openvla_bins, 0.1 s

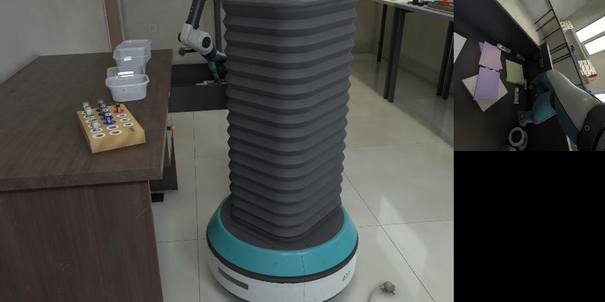R -21 -306 1814, 32 85 41, 31 -51 80, 40, tips 15 9 125, 15 85 125, 6 43 74, -10 40 66, -21 39 59. Base. Camera 1141, -3 -91 -42

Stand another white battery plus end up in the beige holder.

130 129 133 122 115 115 100 128 130 128 128 128 128 128 128 128 128 128 128 128 128 128 128 128 128
